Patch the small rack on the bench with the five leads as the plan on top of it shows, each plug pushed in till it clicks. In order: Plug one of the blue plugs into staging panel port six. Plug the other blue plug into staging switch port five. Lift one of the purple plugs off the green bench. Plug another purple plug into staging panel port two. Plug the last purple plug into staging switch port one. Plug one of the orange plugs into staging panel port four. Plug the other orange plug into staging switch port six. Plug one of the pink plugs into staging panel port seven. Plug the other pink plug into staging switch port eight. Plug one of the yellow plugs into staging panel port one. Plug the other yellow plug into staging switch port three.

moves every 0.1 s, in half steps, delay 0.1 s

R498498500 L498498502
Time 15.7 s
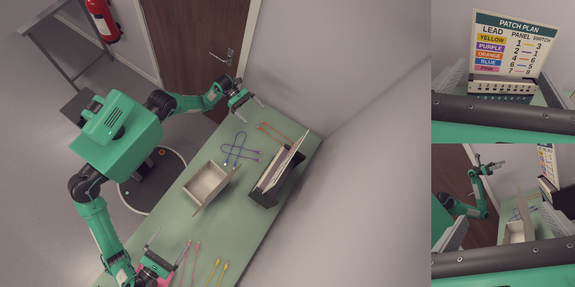C570 R472746248553508584582521447110e398820220 L557751380569507428428496431110e496834441

R498496500 L498496500
R498488502e500490500 L496488499e500490500
R496478501e500480502 L496476501e498478498
R496468501e500470502 L496466501e498468498
R496460501e502462500 L498460500e500462500
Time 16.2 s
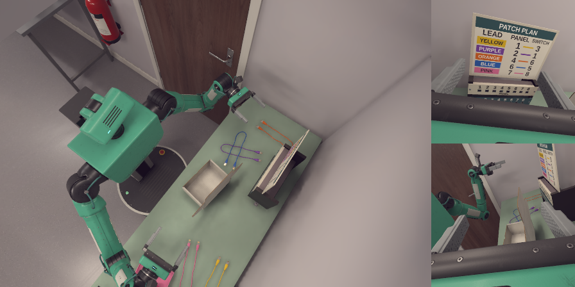C570 R472741248553508584582521447110e398815220 L557746380569507428428495431110e496829441

R498452500e505454497 L498452500e506454503
R498446500e505450495 L498446502e512450504
R498452500e502454498 L498452502e506454501
R498456502e502458500 L496456499e502458500
R496460501e502462502 L496460499e498462500
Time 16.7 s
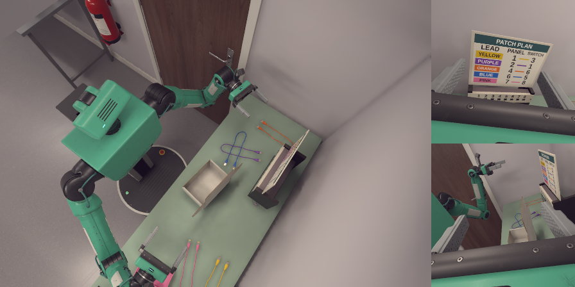C570 R473728248553508584582521447110e399803220 L557733379569507428428495431110e498816442

R496460501e500460500 L498458502e500460500
R498458500e500460500 L498456502e502460498
R498458500e502460500 L496458501e500460498
R498458500e502460500 L496460499e500460500
R496460501e500462500 L498460500e500462500
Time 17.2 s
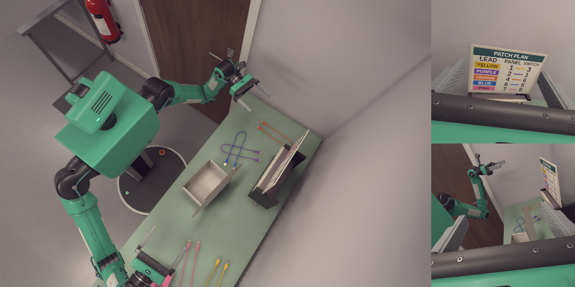C570 R473716248553508584582521447110e399792219 L557721379569507428428495431110e498805442

R496460501e500462500 L498458502e500460498
R498458500e502460500 L498456502e500460498
R498458500e502458500 L496456499e500458500
R496458501e500460502 L496458499e498460500
R496458501e500460502 L498458502e498460498
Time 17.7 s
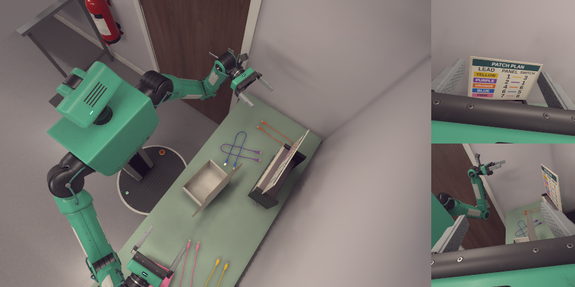C570 R472704248553508584582521447110e399780220 L557710379569507428428496431110e498794442

R498458502e502460500 L498458502e498460498
R498458500e502458500 L496458501e500458500
R498458500e502458500 L496458499e500460500
R496460501e500460500 L498460500e500462498
R496464501e497464504 L498464502e495466495
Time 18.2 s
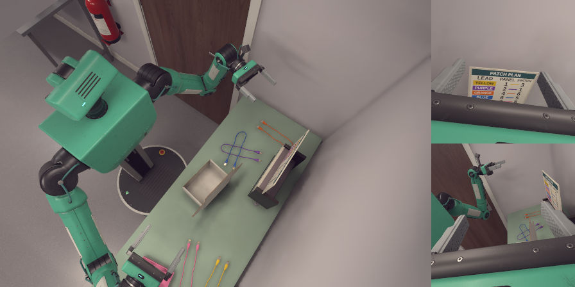C570 R472694248553508584582521447110e399769220 L557700379569507428428495431110e497783442

R496474499e497472506 L496474501e491474495
R496486499e499484504 L496484499e494486497
hold
hold
hold
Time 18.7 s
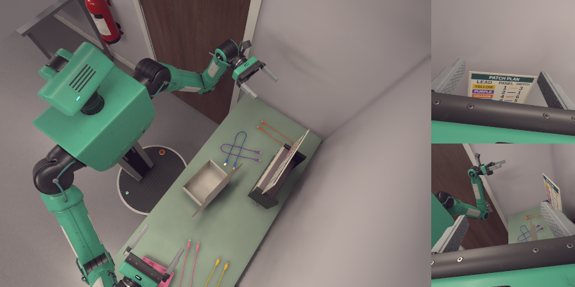C570 R472691248553508584582521447110e398765220 L557696379569507428428495431110e496779441

R498496502
R499492506503500496500
R501486508503500492500e502498498
R505480511505500491500e497496495
R506474515508498489500e499496496
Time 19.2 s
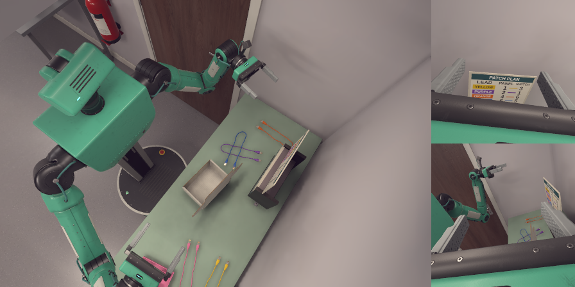C570 R474688250553502585583518447110e398765220 L557696379569507428428495431110e496779441

R508470517510498485500e500496498
R510464517512500484500e500498498
R509458519515502482500e500498498
R511456522517502480500e500498498 L496498501
R513452520519502478500e500496498
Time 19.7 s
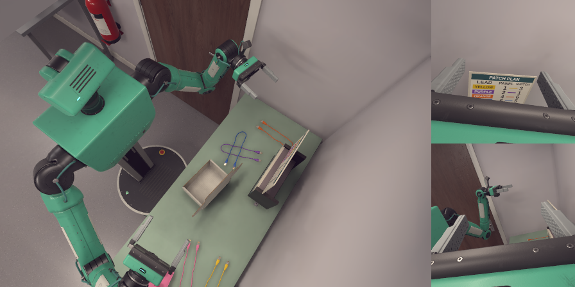C570 R477679254552485584585511449110e398764219 L557696379569507428428495431110e496779441

R516450516521504477500e500496498
R518448515525508477500e500498498
R519448511527510480500e501498496
R522452505529512482500e499496496
R524456499531514482500e498496498
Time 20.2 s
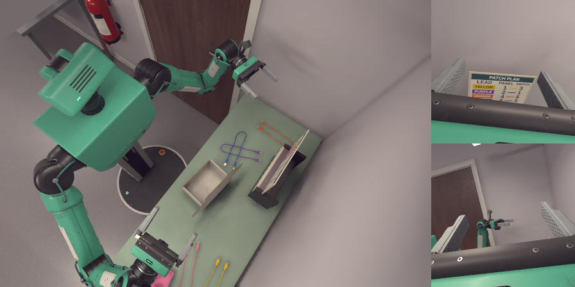C570 R484665258552456573583506444110e398763218 L557696379569507428428495431110e496779441

R527460494532518486500e498496498
R532468486534522491500e499496496
R537478481533526494500e499498496
R540490475533528498500e500498498
R545504470532530504500e498496498
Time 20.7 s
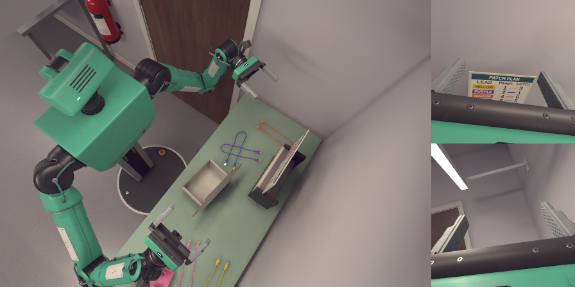C570 R494658254560433543570518431110e397761217 L557696379569507428428495431110e496779441

R547520466531534510500
R548534462530536516500e497494495
R548550460527538522500e497494494
R548566462522538529500e499494494
R543582464519538535500e499494496
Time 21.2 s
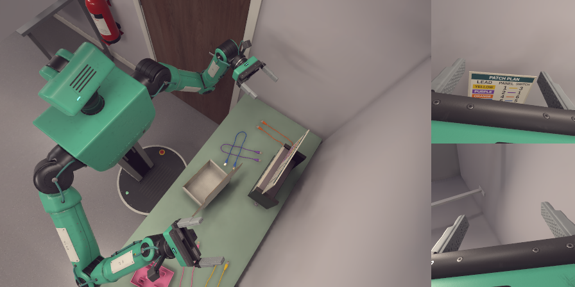C570 R509672242581441498533550420110e396760216 L557696379569507428428495431110e496779441

R537594465517538539500e497492494
R526604469512538542500e497492494
R516612472510536546500e497492494
R506618475507534549500
R495620479503532551500
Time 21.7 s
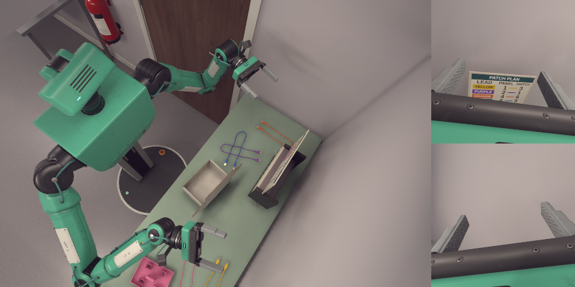C570 R515699235591476466487561422110e395758214 L557696380569507428428495431110e496779441

R484620484501530553500
R476616487499526552500
R467610489497524552500
R459600492497522550500e499494496
R452592493495518548500e499492496
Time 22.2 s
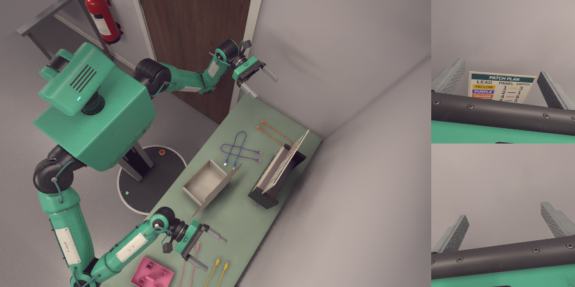C570 R507733232579521443440539431110e394757213 L557696380569507428428495431110e496779441

R450580495496516544500e499494496
R450572497496514542500
R452558497495510538500
R456550500495510534500
R460540500496508528500
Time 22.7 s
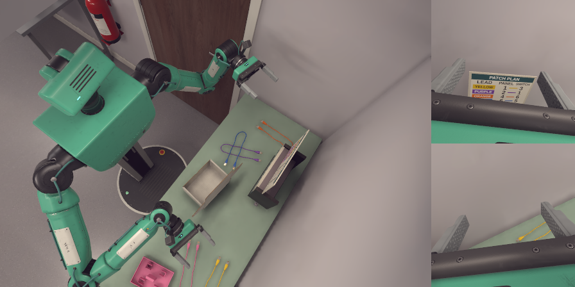C570 R496750231562542434424513437110e393757213 L557696379569507428428495431110e496779441

R466530499497506522500
R470524498498506518500
R480514499498504512500
R488506500499502506500
hold
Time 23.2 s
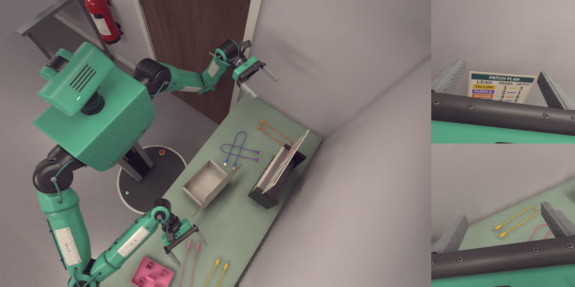C570 R489756231552549431420500440110e393757213 L557696379569507428428495431110e496779441

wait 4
R494496499
hold
hold
hold
R498478502502498502460
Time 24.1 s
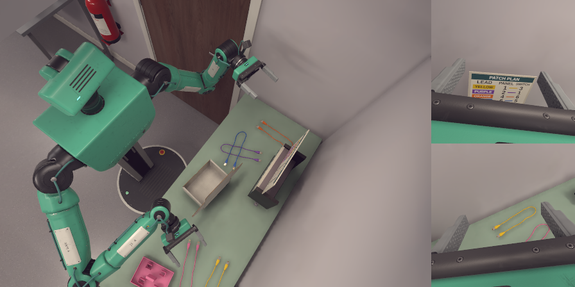C570 R489756231552549431420500440110e392757212 L557696379569507428428495431110e496779441

R498452502502498502460
R495432505502498502460
R494424511502498502461
R493430519
R492440525502498500500e541458494
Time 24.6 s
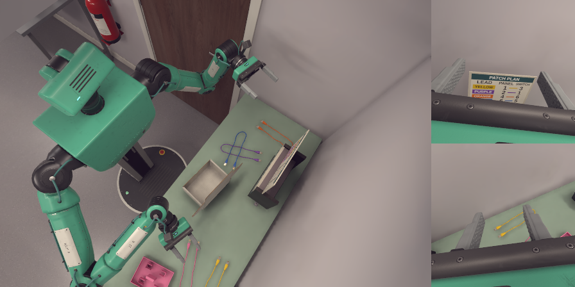C570 R489741233553551432421500438048e401750211 L557696379569507428428495431110e496779441

R494444529e535404468
R491448535502498500500e530346456
R485454546502498502500e529330464
R482458556e538340487
R480462568504498503500e544350506 Le504500501
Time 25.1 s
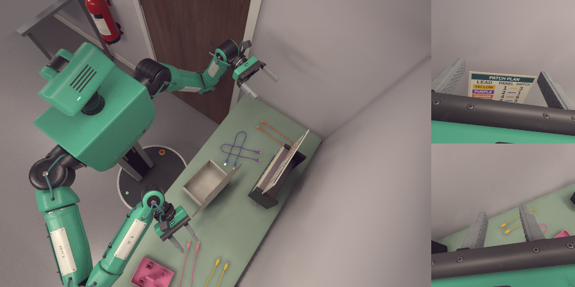C570 R487726245553553434422500437048e411713203 L557696379569507428428496431110e496779441

R478470588505498505500e557354528
R474480603505496505500e568362550
R472494611505496505500e575376569
R472510611505496505500e577388585
R473530609505496505500e575398597
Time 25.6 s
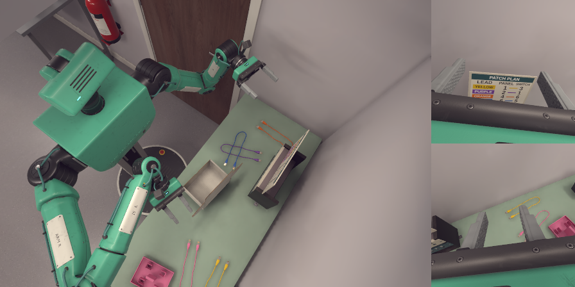C570 R481723273553557438424499434048e430676219 L557696380569507428428495431110e496779441

R474550601507496505500e570410607
R478570586507496505500e561424611
R482588568505496505500e556438617
R485600550505496505500e556476603
R487606537507496505500e559530569
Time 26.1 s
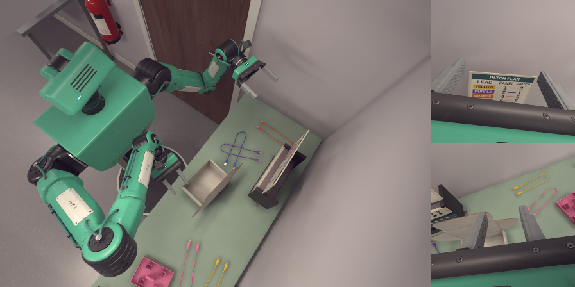C570 R476744295553562442427499432048e448658250 L557696380569507428428495431110e496779441

R490612525507496505500
R494616515505494505500
R495612509505496505500
R493610507505496505500e534600505
R495604505505496505500e524596499
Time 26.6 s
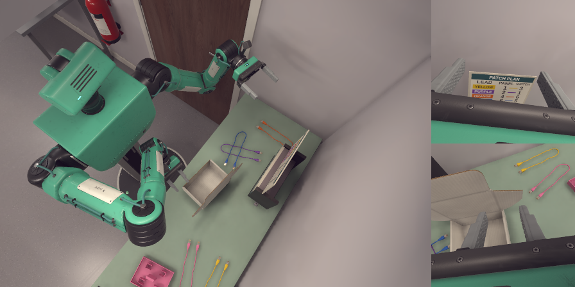C570 R475772300552567447429499429048e462681258 L557696379569507428428495431110e496779441

R496598501
R496592501504496503500e509594493
R496586501e501598478
R496576497504498503500e493588479
R496570499e490582483
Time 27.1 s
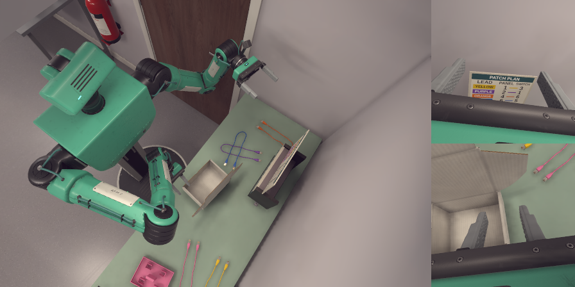C570 R475799300552570450431499427048e464706256 L557696380569507428428495431110e496779441

R496566501502498500500e490572484
R498556502502498500500e486564484
R496550501e484560484
R496544499e487548490
R498538500e490538497
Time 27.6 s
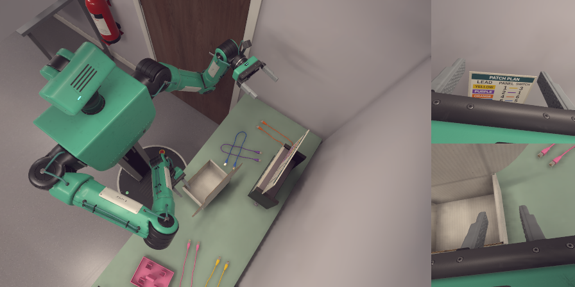C570 R475815300552571452432500427048e461724252 L557696380569507428428495431110e496779441

R498530500e489534494
R496514499e493518495
R496502499e497504494
hold
hold
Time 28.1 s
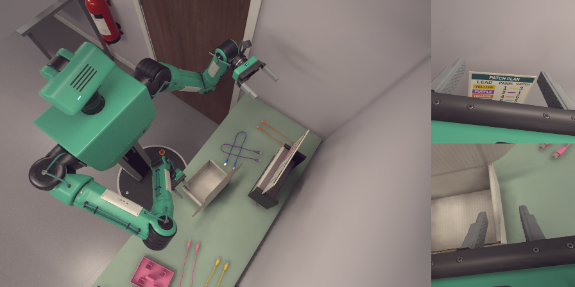C570 R475821300552571452432500426048e459729252 L557696380569507428428495431110e496779441

Re493508491
Re472538468
Re448568450
R496500497500500500500e436580449
Re433580458
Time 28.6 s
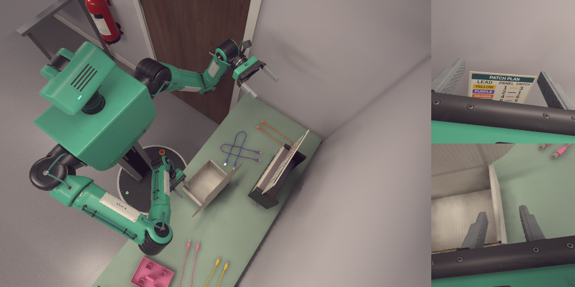C570 R475821300551571452432500427048e449741243 L557696379569507428428495431110e496779441

Re432578466
Re429576474
Re426576482
Re427574490
Re426572498
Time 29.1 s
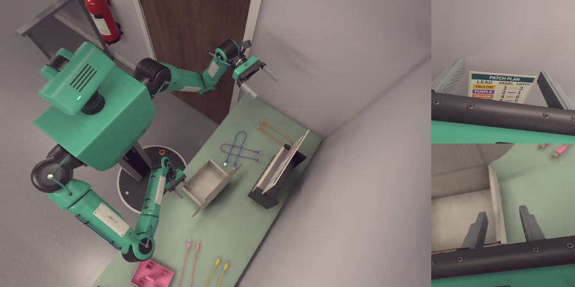C570 R475821300551571452432499427048e430763237 L557696380569507428428495431110e496779441

Re423570505
Re426564512
Re425562518
Re426560524
R498500500500500500500e423558532
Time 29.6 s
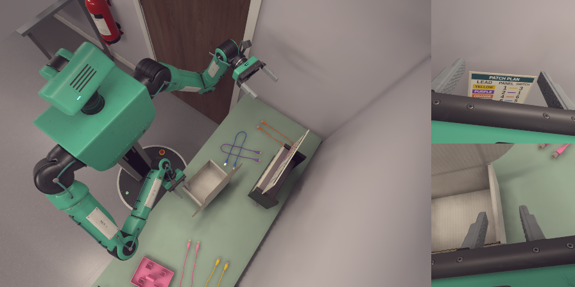C570 R475821300551571452432499427048e409781242 L557696380569507428428495431110e496779441

Re424556538
Re425552544
R496498499500500498500e426548550
Re430542555
Re454526538
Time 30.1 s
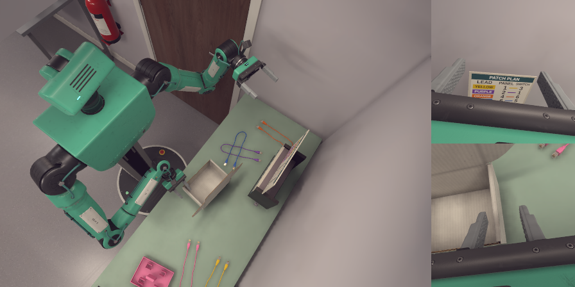C570 R475821300551571452432500427048e388795255 L557696380569507428428495431110e496779441

hold
hold
R500502500
R508506499
R518512500
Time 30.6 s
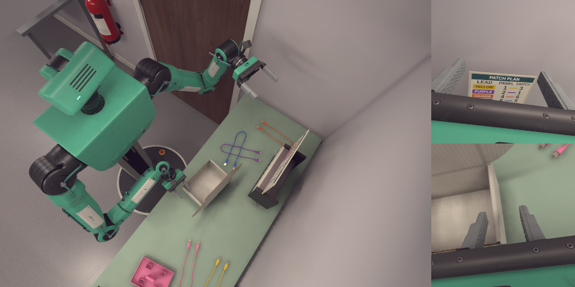C570 R476821300551571452432500427048e387796257 L557696379569507428428495431110e496779441

R520516501
R518518499
R514520498
R510520497
R506518497500498498500
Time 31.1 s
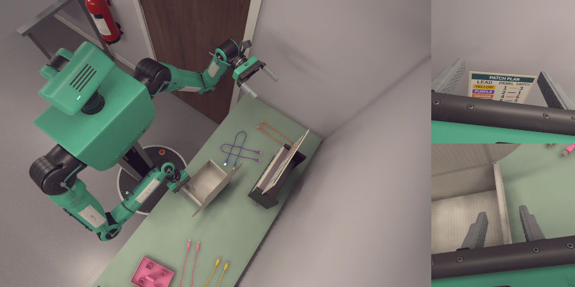C570 R481826300551571452432500427048e389796258 L557696380569507428428495431110e496779441

R506516497
R505518497
R503516496
R500514498
R500512498
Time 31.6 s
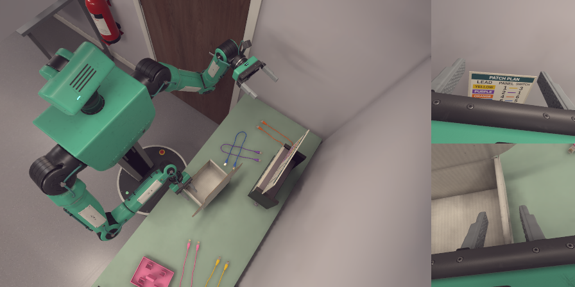C570 R483832299552571452433500426048e389796258 L557696380569507428428495431110e496779441

R498506498
hold
hold
R498500500500500500497
hold
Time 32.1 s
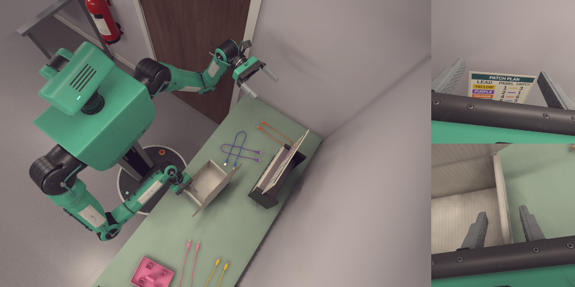C570 R483833299552571452433500426047e389796258 L557696380569507428428495431110e496779441

R498498500500500500497
hold
R498498500500500500497
hold
R496498499500500500497
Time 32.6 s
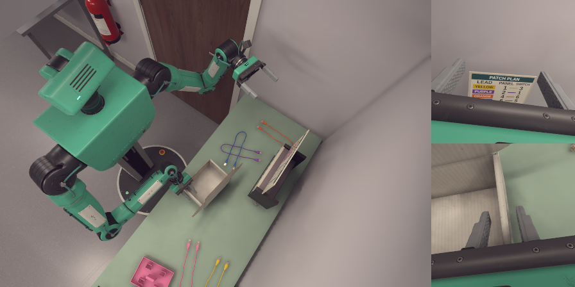C570 R483833299552571452433500426039e389796258 L557696380569507428428495431110e496779441

hold
R498498500500500500497
hold
R498498500500500498497
hold
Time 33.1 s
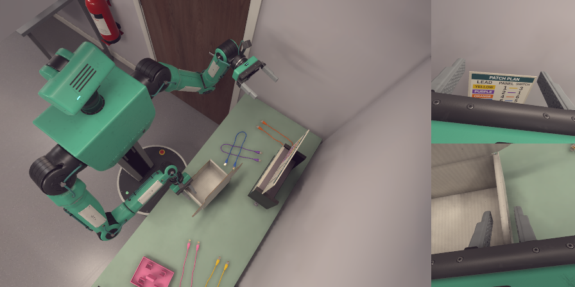C570 R483833299552571452433500426030e389796258 L557696380569507428428495431110e496779441

R496500499500500500497
hold
R498498500500500500497
hold
R498498500500500500497
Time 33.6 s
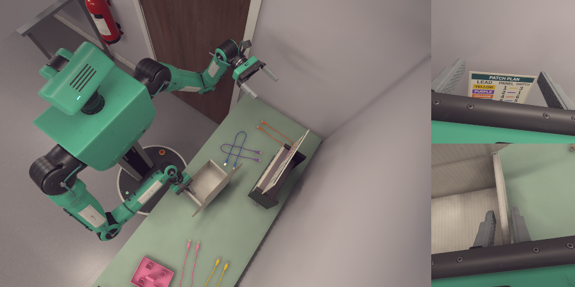C570 R483833299552571452433500426024e389796258 L557696380569507428428495431110e496779441

hold
R498498500500500500497
hold
R498498500500500500497
hold
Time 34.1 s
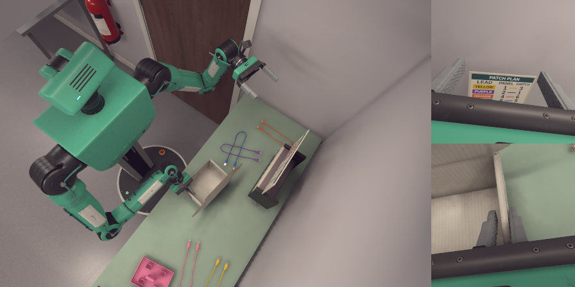C570 R483833299552571452433500426015e389796258 L557696380569507428428495431110e496779441

R496500499500500498497
hold
R496498499500500500497
R498498500
R498498500500500500497
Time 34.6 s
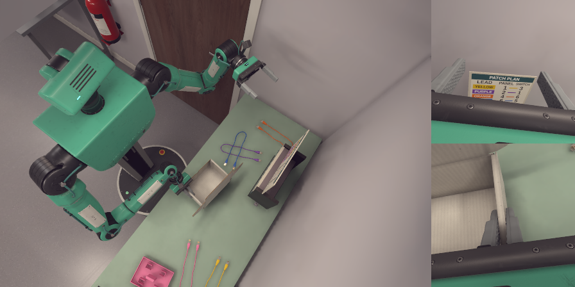C570 R483833299552571452433500426009e389796258 L557696380569507428428495431110e496779441

hold
R498498500
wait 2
R491498491500502500500
R484496482
R474498468
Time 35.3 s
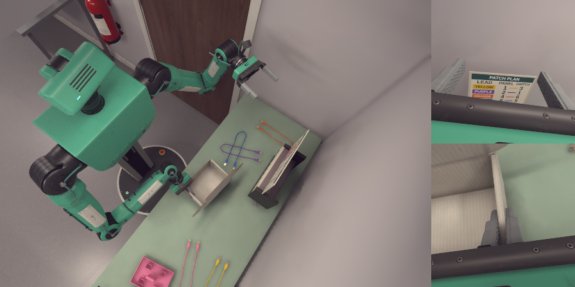C570 R481833297552571452432500427009e388796257 L557696380569507428428495431110e496779441

R466498455
R457498444
R452498437
R451498435
R449498432
